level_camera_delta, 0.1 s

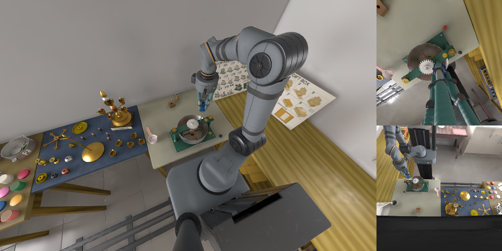R 82 539 466, 0 100 0, 84 0 54, 24. Base. Head -22 58. Camera 822, 0 85 53, 100 0 0

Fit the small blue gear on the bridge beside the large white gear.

R499501499500500500491 B500500500 E501499
